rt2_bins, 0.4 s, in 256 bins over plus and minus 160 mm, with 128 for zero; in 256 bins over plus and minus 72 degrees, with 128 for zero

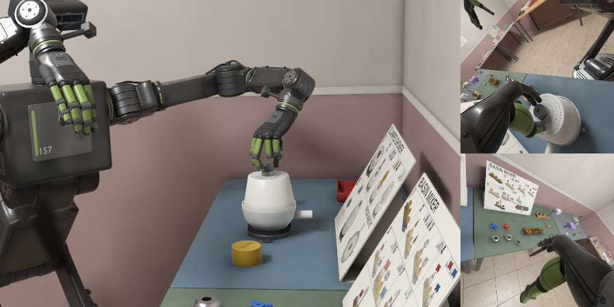R 520 -158 375, 0 0 -100, 100 0 0, 96, tips 15 -12 123, 21 106 124, 4 106 125, -13 107 122, -28 104 102. L 435 400 183, 0 0 -100, -6 100 0, 37, tips 15 -21 125, 24 -73 125, 7 -73 125, -10 -40 66, -21 -39 59. Base. Camera 1690 -722 586, -76 61 -22, 63 78 -4

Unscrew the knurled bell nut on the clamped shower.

0 128 128 128 128 128 128 0 128 128 128 128 128 128 128 128 128 128 128 128 128 128 128 129 128 128 128 128 41 181 129 122 126 128 130 128 127 130 127 128 128 128 128 128 128 128 128 128
